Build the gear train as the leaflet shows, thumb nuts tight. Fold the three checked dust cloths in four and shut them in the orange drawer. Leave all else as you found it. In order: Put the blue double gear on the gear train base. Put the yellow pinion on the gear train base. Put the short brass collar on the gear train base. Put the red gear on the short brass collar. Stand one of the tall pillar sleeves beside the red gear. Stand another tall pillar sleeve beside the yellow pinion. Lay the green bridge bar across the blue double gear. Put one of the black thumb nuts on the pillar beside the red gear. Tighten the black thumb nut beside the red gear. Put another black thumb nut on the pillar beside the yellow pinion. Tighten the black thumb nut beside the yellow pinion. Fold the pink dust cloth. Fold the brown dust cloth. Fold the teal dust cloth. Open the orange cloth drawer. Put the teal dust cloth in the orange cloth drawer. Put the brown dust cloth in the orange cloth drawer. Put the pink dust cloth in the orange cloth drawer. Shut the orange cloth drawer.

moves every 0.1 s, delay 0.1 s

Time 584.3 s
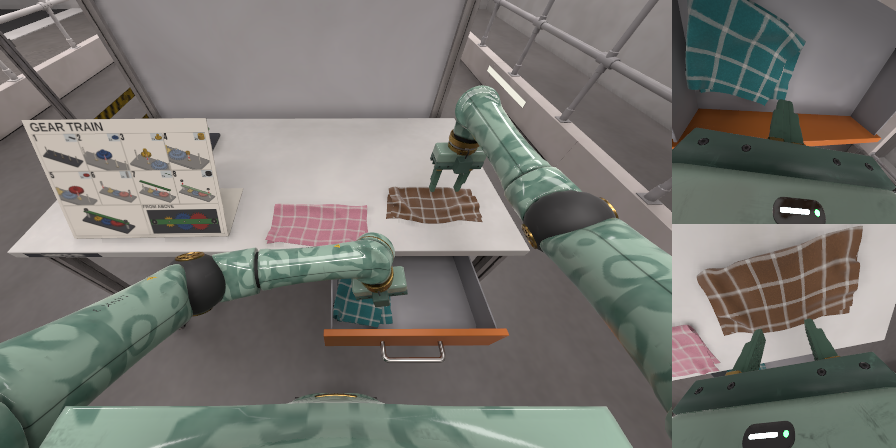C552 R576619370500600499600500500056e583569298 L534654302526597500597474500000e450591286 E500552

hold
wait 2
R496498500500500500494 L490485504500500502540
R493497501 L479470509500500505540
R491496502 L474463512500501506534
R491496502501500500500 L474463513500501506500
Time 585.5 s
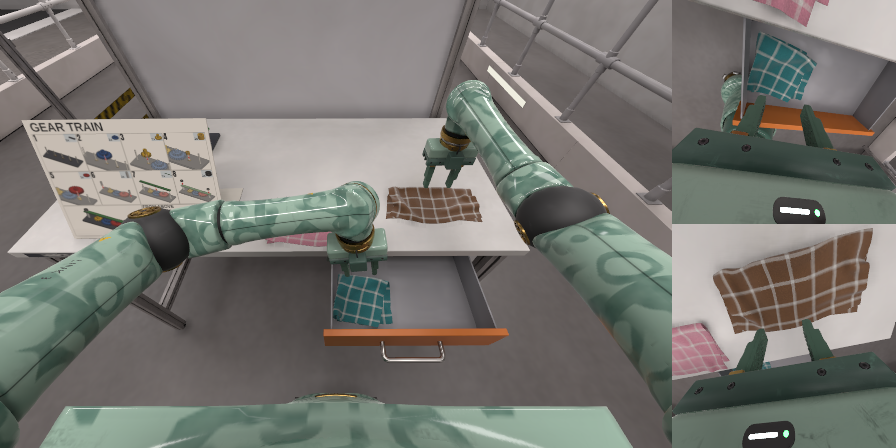C552 R570616371500600500600500500050e579568299 L514629314513599500599487500050e436574298 E500552

R491493501 L465484537500500503500
R492493501 L465484537500500503500
R491493501 L464485536500500504500
R490494500 L464485536500500504500
R491494500 L464485536500500503500
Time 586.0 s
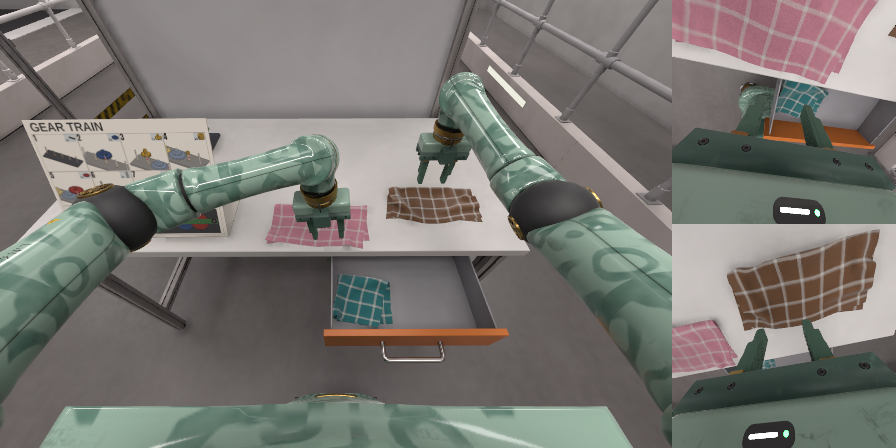C552 R565613372500600500600500500050e576566300 L495621334507600500600493500050e428565300 E500552

R491494501 L465485537500500503500
R491493501 L465484537500500503500
R491493501 L465485536501500504500
R492494500 L467485534501500503500
R495496499 L479491521
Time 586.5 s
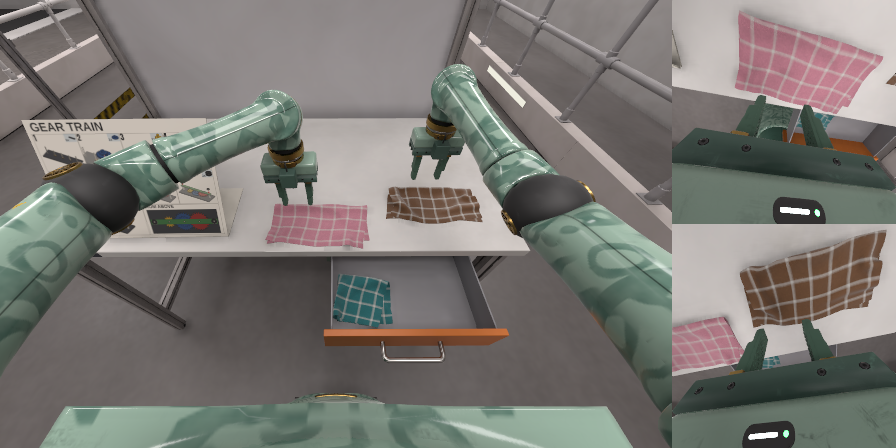C552 R561610373500600500600500500050e573564301 L477614353501600500600499500050e426558301 E500552

L493496507
L500499500501500501500
R500500500
hold
L500500500
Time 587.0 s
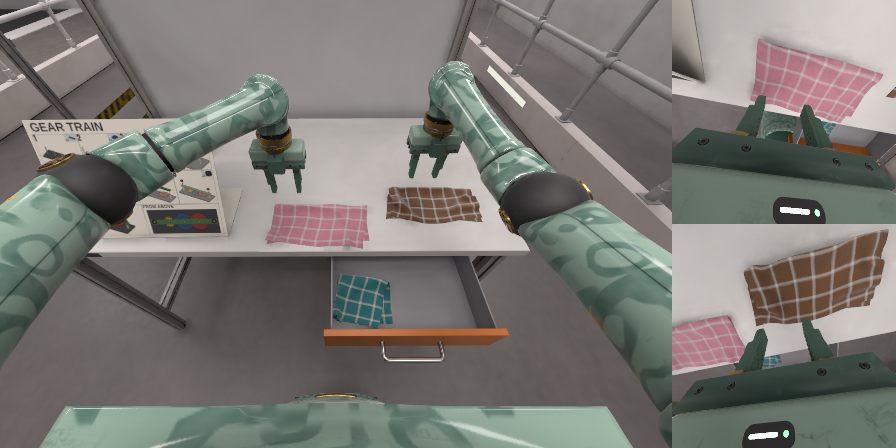C552 R560610373500600500600500500050e573564302 L473612357500600500600500499050e426558302 E500552

B500499500
R500499499 B500491500
B501478500
B502466500
B503461500
